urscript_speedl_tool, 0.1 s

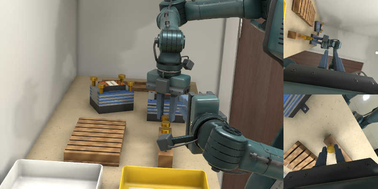R 89 468 1212, 0 100 0, 88 0 -48, 24. L 108 333 930, -23 -1 97, -1 -100 -1, 17. Base. Camera 553, 2 32 95, 100 -5 0

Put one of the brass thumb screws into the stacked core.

speedl(in_tool([0.000, 0.000, -0.025, 0.00, 0.00, 0.00]), a=5) # right
rq_move(222) # right
speedl(in_tool([0.000, 0.000, 0.000, 0.00, 0.00, 0.00]), a=5) # left
rq_move(216) # left
set_base([0.000, 0.000, 0.00])
